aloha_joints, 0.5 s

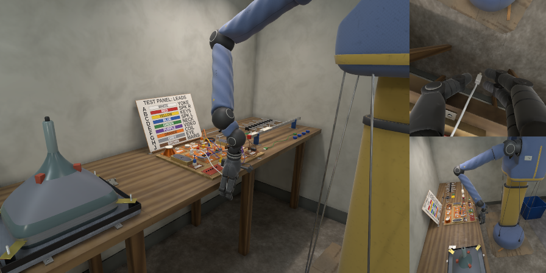R joints 1 71 -63 111 -41 -46 81, 245 -519 672, -6 -16 -98, 89 43 -12, 25, tips 0 -24 177, 15 24 178, -15 23 178. Torso joints 922. Base. Camera 953 210 1232, -59 -75 -29, -79 61 0
[0.018, 1.232, -1.101, 1.930, -0.718, -0.800, 1.412, 0.16, 0.000, -0.024, 0.177, 0.015, 0.024, 0.178, -0.015, 0.023, 0.178, 0.922, 0.000, 0.000, 0.000]

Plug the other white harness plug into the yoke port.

[0.015, 1.219, -1.104, 1.905, -0.696, -0.796, 1.388, 0.14, 0.000, -0.021, 0.176, 0.015, 0.021, 0.178, -0.015, 0.020, 0.178, 0.922, 0.000, 0.000, 0.000]
